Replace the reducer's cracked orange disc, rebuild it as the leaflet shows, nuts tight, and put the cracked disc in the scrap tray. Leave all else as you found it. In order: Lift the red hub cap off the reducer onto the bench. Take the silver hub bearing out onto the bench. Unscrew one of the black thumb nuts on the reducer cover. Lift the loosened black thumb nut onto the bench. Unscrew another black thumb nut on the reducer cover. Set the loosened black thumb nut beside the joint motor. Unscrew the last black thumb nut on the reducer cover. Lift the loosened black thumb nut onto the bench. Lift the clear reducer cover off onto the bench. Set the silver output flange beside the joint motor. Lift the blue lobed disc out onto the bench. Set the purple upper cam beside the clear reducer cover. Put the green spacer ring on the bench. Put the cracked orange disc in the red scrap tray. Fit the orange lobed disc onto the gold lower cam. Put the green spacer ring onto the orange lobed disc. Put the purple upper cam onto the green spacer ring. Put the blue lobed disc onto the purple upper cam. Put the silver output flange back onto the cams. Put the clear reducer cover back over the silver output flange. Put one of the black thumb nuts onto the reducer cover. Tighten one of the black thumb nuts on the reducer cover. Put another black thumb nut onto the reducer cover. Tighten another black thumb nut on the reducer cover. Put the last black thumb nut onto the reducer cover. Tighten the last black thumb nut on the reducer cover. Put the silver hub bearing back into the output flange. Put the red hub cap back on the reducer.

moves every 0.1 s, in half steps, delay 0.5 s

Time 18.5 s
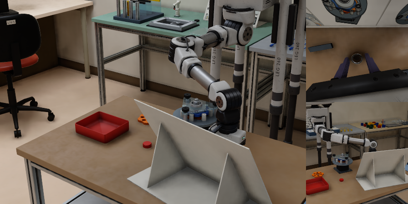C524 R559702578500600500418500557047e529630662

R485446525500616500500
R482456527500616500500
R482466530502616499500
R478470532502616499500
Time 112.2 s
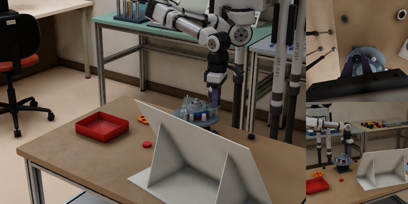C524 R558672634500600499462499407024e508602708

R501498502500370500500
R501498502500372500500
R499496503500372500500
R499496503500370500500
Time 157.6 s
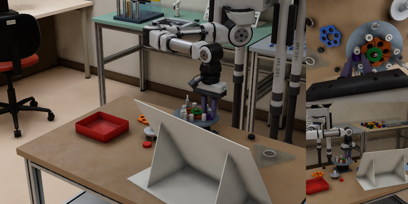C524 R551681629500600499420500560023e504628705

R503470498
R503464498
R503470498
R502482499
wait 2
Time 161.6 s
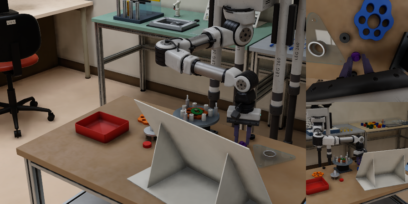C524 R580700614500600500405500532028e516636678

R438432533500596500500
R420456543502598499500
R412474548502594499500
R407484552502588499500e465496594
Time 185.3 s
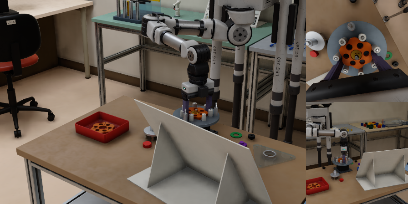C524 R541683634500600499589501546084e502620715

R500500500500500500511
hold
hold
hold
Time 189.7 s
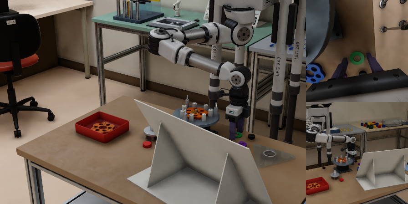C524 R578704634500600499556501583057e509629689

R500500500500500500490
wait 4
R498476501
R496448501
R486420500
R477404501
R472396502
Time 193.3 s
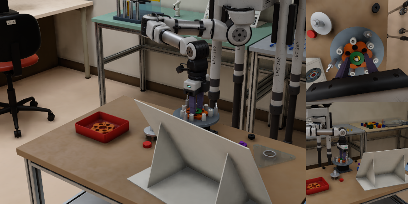C524 R540680637500600499556501583043e502621718

hold
hold
hold
R500500500500500500514
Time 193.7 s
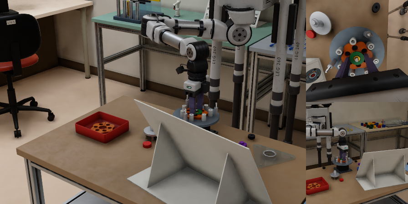C524 R540681637500600499556501583043e502621718

hold
hold
hold
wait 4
R500478500
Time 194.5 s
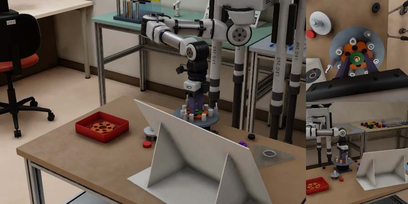C524 R540681637500600499556501583043e502621718

R503456498500500500486
R515442490
R534446482
R552458469
R566474462
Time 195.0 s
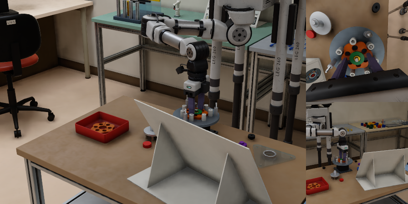C524 R540681637500600499556501583057e502621718

R579494456
R585514451
R582542453
R574568459
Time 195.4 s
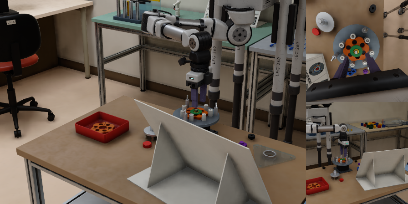C524 R543671635500600499557501582043e503616715

R564584463
R561590465
R556586469
R548578472
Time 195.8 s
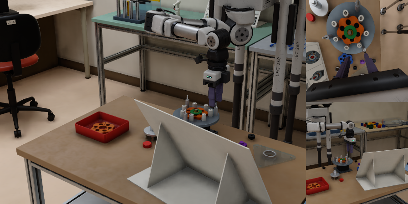C524 R559669626500600500556501583043e507613700

R532560480
R519542489e512528479
R508522497e500520493
hold
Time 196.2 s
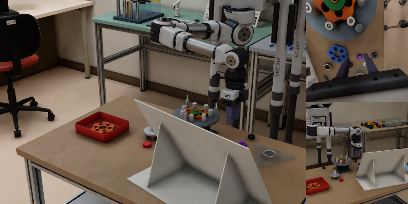C524 R573684618500600500556501583043e512619684

hold
hold
R499514498
R499526498
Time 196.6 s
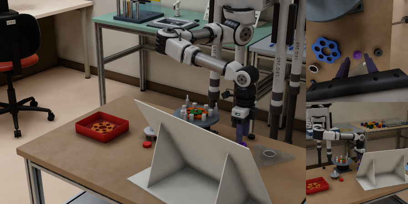C524 R580697614500600500556501583043e517626676

R500530500
R500522500
R500514500
hold
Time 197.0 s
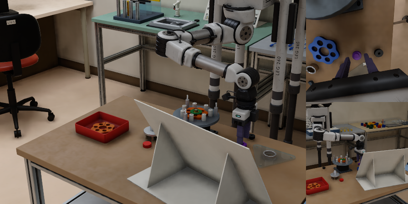C524 R580698614500600499556501583043e517627676

hold
R500500500500500500460
R500500500500500500460
R500500500500500500460
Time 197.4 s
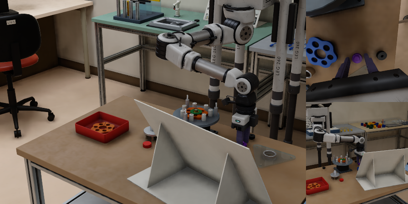C524 R580704614500600499556501583043e517630676

R500500500500500500467
hold
hold
R495476503
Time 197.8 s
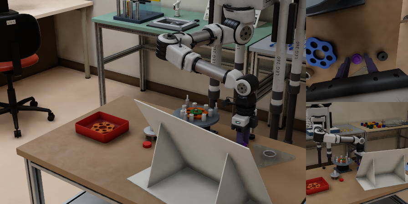C524 R580704614500600499556501583040e517630676

R487452506
R471428515
R458418524
R449410528
R448408531
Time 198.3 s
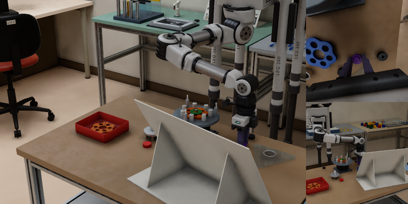C524 R580704614500600499556501583029e517630676

R448408531
R444414531
R433434536e478478571
R423456543
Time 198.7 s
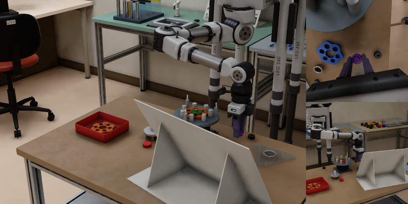C524 R575691616500600499556501583029e513623682

R421482544500502500500
R425502542
R436526537
R448540531
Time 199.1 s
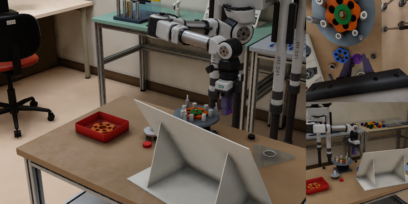C524 R564673623500600499556501583029e509614694

R468542520
R482534510
R492520503
R498508501
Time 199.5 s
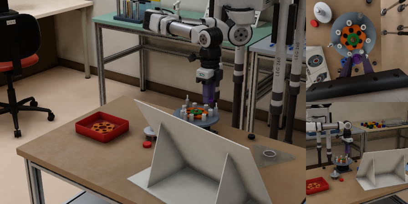C524 R549668632500600499557501582029e504613710

hold
hold
hold
hold
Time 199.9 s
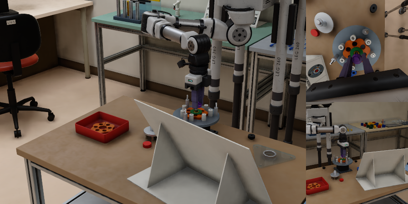C524 R541675636500600499557501582029e502618718

R502502499
R502508499
R500512500
R500512500
R500512500
R500512500
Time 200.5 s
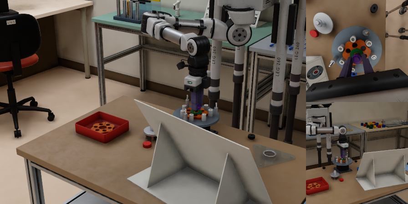C524 R541676636500600499557501582029e502618718

R500512500
R500512500
R500512500
R500500500
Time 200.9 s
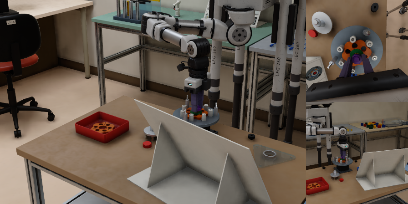C524 R541678636500600499557501582029e502619718

hold
hold
hold
hold
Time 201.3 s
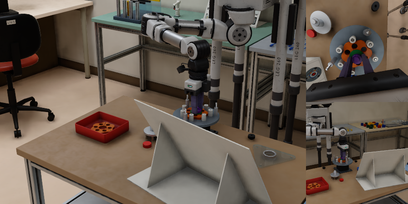C524 R541680636499600499557501582029e502620718

hold
R500500500500500500514
hold
hold
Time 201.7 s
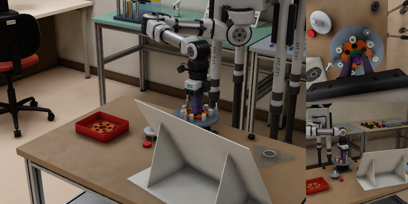C524 R541680636500600499557501582029e502620718

hold
hold
hold
R500476500
R500452500500500500540
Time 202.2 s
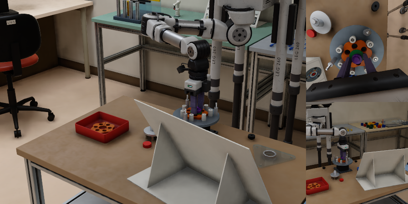C524 R541680636500600499557501582043e502620718

R501438494500500500540
R506444484500500500540
R517464461502502499540
R529486436502502499540
R537506416501502502526
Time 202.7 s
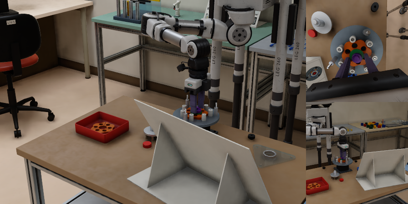C524 R541677636499600499557501582043e502619718

R540520407
R539544412498502501500
R534566423499504498500
R528584435
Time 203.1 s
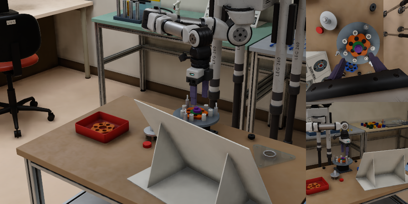C524 R543667631500600499558501582077e503613714

R524590443
R519592458498502501500
R514586471
R507568485
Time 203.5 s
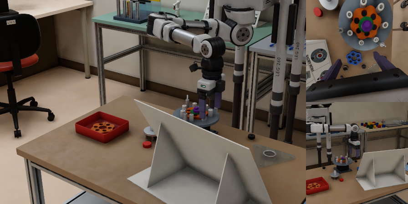C524 R551673613499600500559501581096e508614695

R503546493
R501522497
R500508500
hold
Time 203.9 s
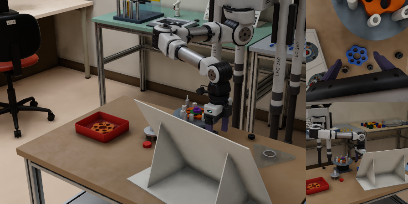C524 R556691603500600500560500580096e513623682

hold
R498512501
R498524501
R498526501
